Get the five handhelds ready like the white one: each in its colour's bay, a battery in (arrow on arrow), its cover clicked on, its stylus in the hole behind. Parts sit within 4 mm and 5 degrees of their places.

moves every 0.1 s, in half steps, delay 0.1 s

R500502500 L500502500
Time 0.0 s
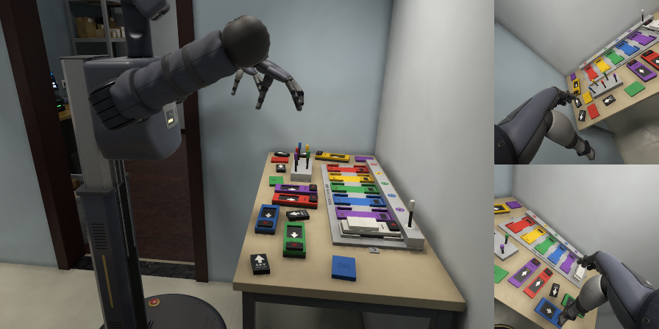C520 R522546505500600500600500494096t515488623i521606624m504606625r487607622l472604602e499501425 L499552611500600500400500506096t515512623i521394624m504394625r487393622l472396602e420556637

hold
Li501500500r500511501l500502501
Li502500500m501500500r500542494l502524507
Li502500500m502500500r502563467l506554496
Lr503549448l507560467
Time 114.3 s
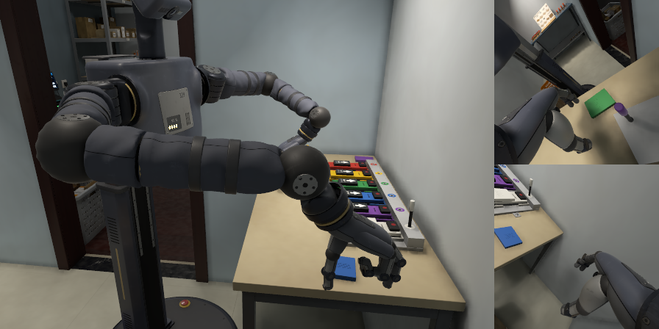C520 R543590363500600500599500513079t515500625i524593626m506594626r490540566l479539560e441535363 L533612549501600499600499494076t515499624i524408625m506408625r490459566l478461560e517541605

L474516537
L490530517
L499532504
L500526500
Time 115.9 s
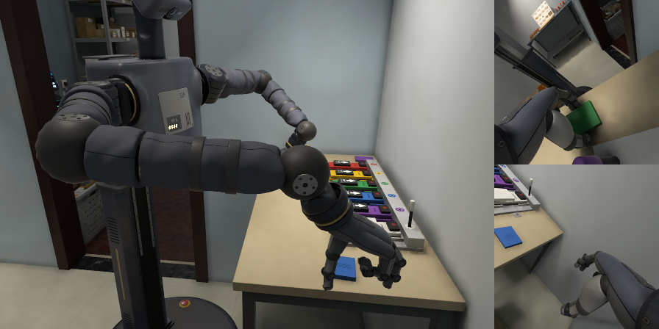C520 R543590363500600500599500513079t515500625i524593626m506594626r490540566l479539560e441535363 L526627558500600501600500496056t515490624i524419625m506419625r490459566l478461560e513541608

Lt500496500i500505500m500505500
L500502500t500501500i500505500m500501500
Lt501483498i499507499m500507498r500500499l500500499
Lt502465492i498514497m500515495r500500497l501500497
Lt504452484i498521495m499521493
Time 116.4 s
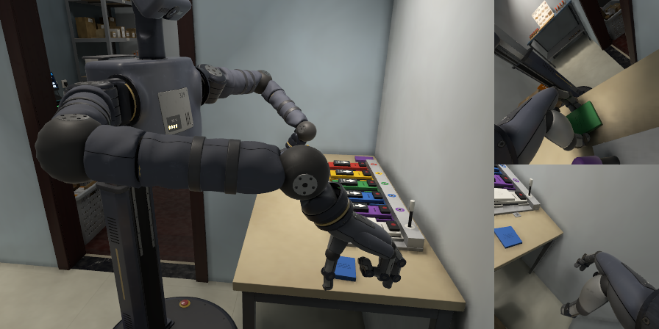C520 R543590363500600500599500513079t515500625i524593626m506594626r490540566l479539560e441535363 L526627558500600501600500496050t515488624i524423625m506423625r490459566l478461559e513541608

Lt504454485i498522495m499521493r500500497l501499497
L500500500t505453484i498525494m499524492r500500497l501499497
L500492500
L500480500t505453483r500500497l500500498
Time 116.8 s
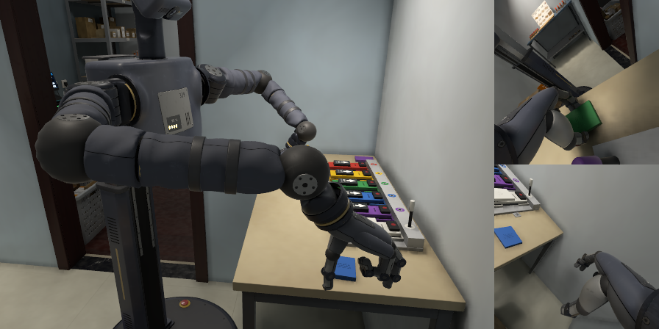C520 R543590363500600500599500513079t515500625i524593626m506594626r490540566l479539560e441535363 L526627558500600501600500496048t515486624i523423625m506423625r490459562l479460555e513541608

L500458500
L502442500500498500500i498524494r500499497l500500498
L503450495500488500500
L504468491500474500500
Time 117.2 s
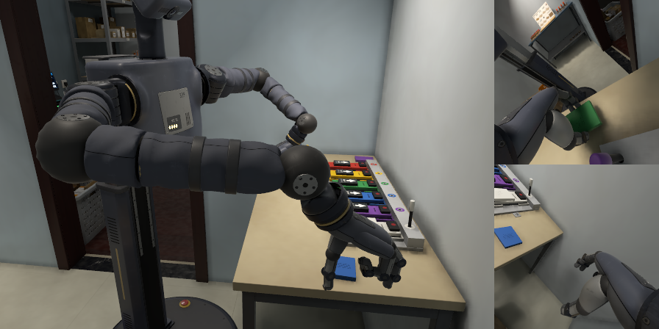C520 R543590363500600500599500513079t515500625i524593626m506594626r490540566l479539560e441535363 L526617558500600500600500498047t515486624i524424625m506423625r490459558l479460553e509538611

L499488486500456500500r500499498l500499499
L498498482500440500500
L511502477498430500500
L538502470498422499500r499499499l500499499
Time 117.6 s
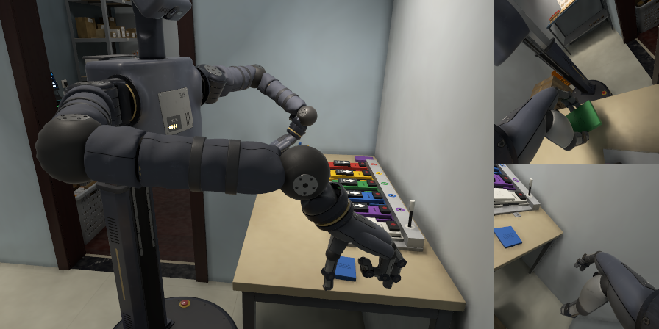C520 R543590363500600500599500513079t515500625i524593626m506594626r490540566l479539560e441535363 L526614555500600501596500528047t515486624i524424625m506423625r490458556l478459552e506536613

L590502462500418498500
L643502454500418500500
L689504447500420500500e577538451
L711502446500426498500
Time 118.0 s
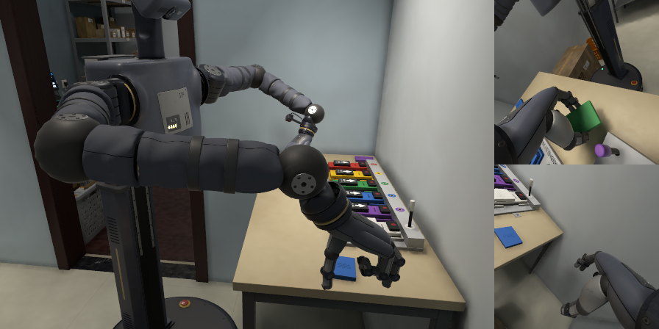C520 R543590364500600500599500513079t515500625i524593626m506594626r490540566l479539560e441535363 L545614547500600501563500578047t515486624i524424625m506423625r489457556l478458551e509537611

L688500453500438498500
L639502463500454498500
L581500479501472496500
L535500492501486496500
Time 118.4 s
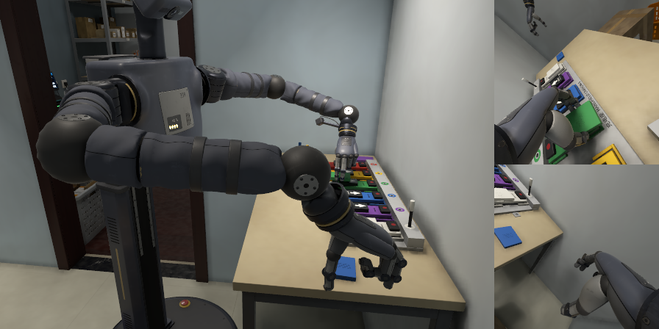C520 R544590363500600500599500513079t515500625i524593626m506594626r490540566l479539560e441535363 L584614537498600500520501598047t515486624i524424625m506423625r489457556l478458551e526545596

L512500497
hold
L500502500
hold
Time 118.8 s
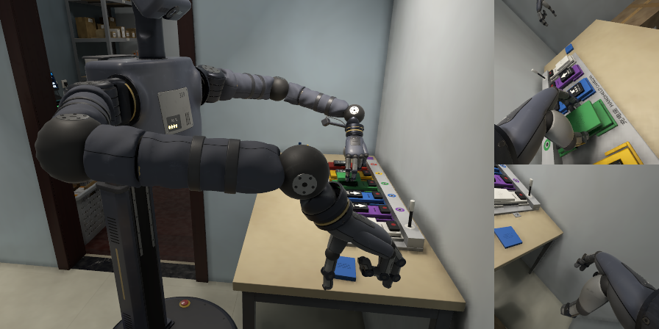C520 R543590364500600500599500513079t515500625i524593626m506594626r490540566l479539560e441535363 L589614535500600500514500599047t515486624i524424625m506423625r489457556l478458551e528546593

hold
hold
L500506498500500502500
L500512498
L500514498500500502500
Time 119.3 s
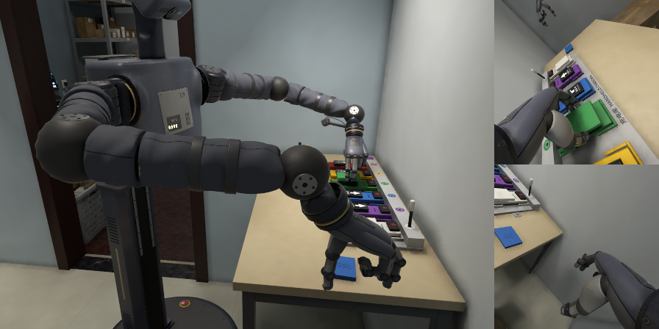C520 R543590363500600500599500513079t515500625i524593626m506594626r490540566l479539560e441535363 L589614535500600500514500599047t515486624i524424625m506423625r489457556l478458551e528546593

L502512500
L500512500
L500512500
L500512500
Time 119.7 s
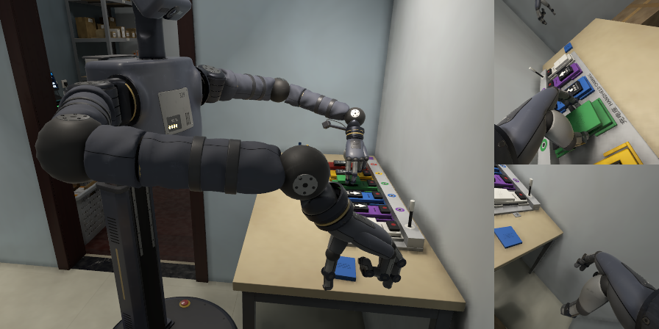C520 R543590363500600500599500513079t515500625i524593626m506594626r490540566l479539560e441535363 L589617535499600500514500599047t515486624i524424625m506423625r489457556l478458551e529547592

L500512498
L500514500
L500518500
L500524500
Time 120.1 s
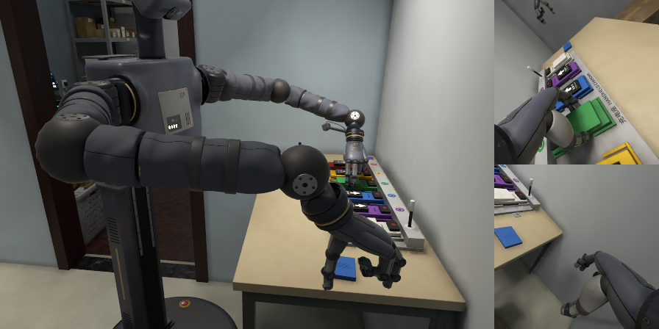C520 R543590363500600500599500513079t515500625i524593626m506594626r490540566l479539560e441535363 L589619535499600500514500599047t515486624i524424625m506423625r489457556l478458551e529548592

L500532500
L500538502
L499540502
hold
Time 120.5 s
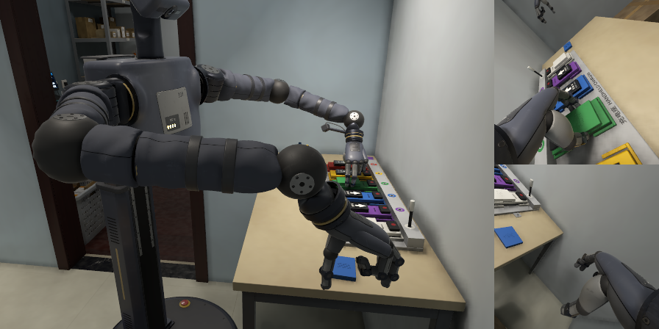C520 R542590363501600500599500513079t515500625i524593626m506594626r490540566l479539560e441535363 L589619535500600500513500599047t515486624i524424625m506424624r489457556l478458551e529549591

hold
L501544504
L501548504
L499550504
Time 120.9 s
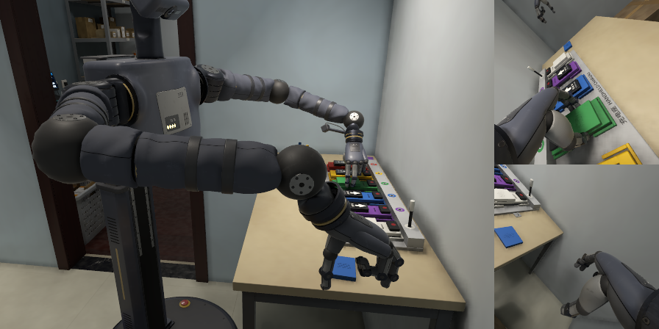C520 R542590363500600500599500513079t515500625i524593626m506594626r490540566l479539560e441535363 L589620535500600500513500599047t515487624i524425625m506425624r489457556l478458551e529549591

L501552504
L501552504
hold
hold
L501536504t502473495i499511498m500511498e505500495
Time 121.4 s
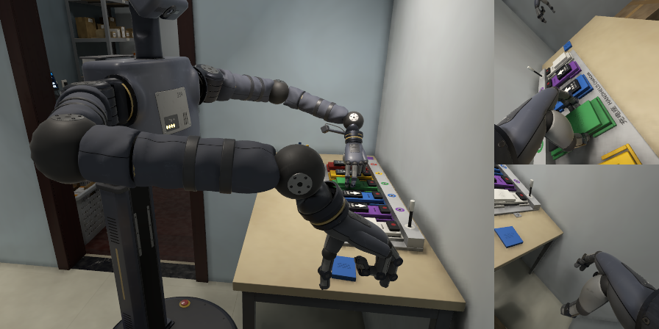C520 R542590363501600500599499513079t515500625i524593626m506594626r490540566l479539560e441535363 L589620535501600499513501599047t515488624i524426624m506425623r489457556l478458551e530550591

L501522504t500499500i500501500m500501500
L501508504t500501500i500499500m500499500
L499494504t500502500i500497500m500497500
L499484504t500502500i500496500m500496500
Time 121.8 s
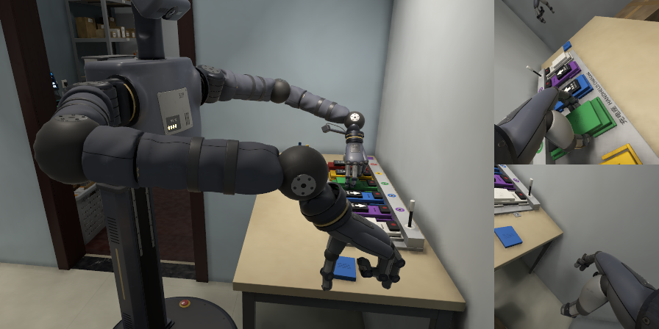C520 R543590363500600500599500513079t515500625i524593626m506594626r490540566l479539560e441535363 L589620534499600500514500599051t515491624i524425625m506424624r489457556l478458551e530548591

L499472502t500506500i500492501m500492501r500501502l500501501
L500446500t500510500i500485501m500485501r500502506l501502505
L500420500t500507500i500489500m500489501r500501504l501501504
L497404505500496502500t500502500l501502504
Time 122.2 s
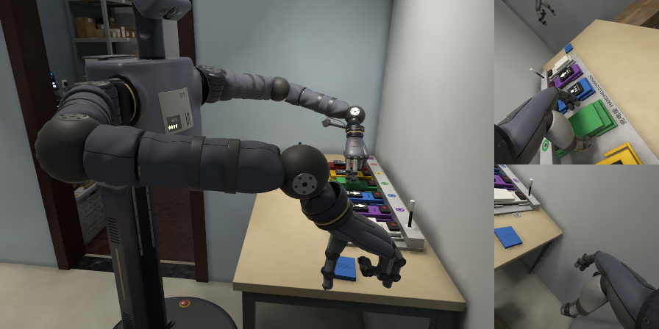C520 R543590363500600500599500513079t515500625i524593626m506594626r490540566l479539560e441535363 L589613535499600500514500599068t515497624i524414626m506414625r490459558l478460553e529546593

L492402510500488502500r501502503l500501504
L482420527500472500500r501502504
L472446546500454500500t500499500l500499503
L458474566498432500500r500500502
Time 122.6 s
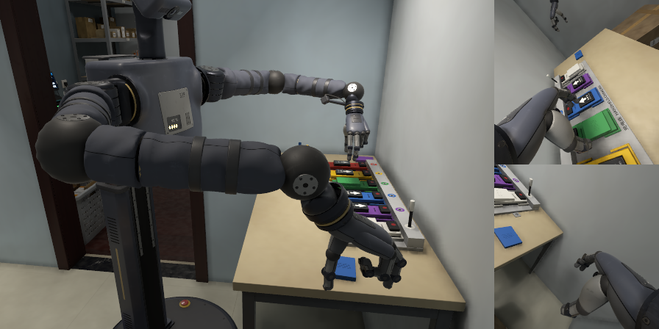C520 R543590363500600500599500513079t515500625i524593626m506594626r490540566l479539560e441535363 L587592538499600501503499600075t515499624i524409625m506409625r490461563l478461558e523540600

L451494578498418499500l501500501
L446502585500412500500r500499502
L444502585500408500500e373468555
L444502583500408500500
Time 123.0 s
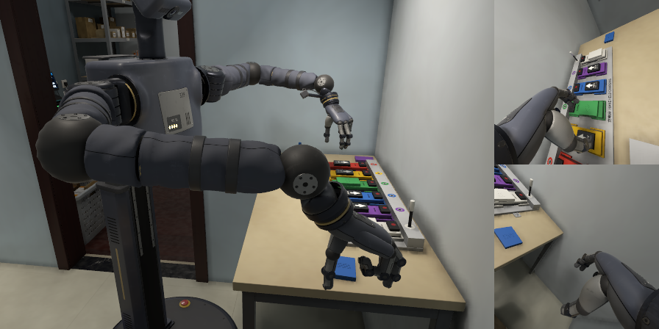C520 R543590364500600500599500513079t515500625i524593626m506594626r490540566l479539560e441535363 L577589554499600500447500585075t515498624i524409625m506409625r491461565l479461560e499532616

L446500583498408500500
L446502585500408502500e403466515
L447502587500408502500e417476505
L447502587500408500500e428486501
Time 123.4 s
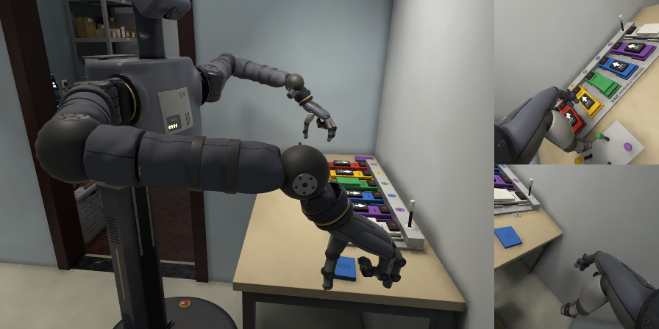C520 R543590363500600500599500513079t515500625i524593626m506594626r490540566l479539560e441535363 L563589575500600499403500523075t515498624i524409625m506409625r491460566l479461560e470523622

L447502587500408500500e436498501
L449502586500406500500
L447504589502406501500
L447504589502408501500
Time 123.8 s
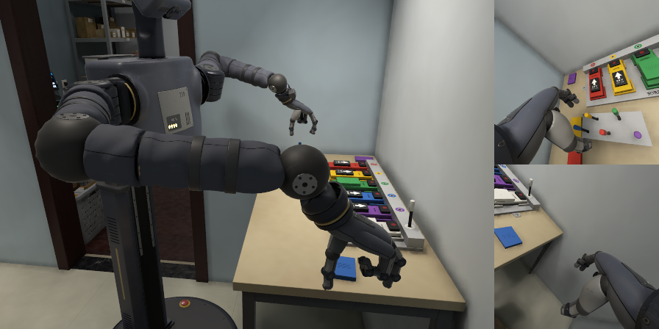C520 R543590363500600500599500513079t515500625i524593626m506594626r490540566l479539560e441535363 L553588592501600499407500463075t515498624i524409625m506409625r491460566l479461560e460523622

L449504586500408502500e489502498
L450504582500410502500e498506500
L453510577500418502500e502508501
L463530560501436504500
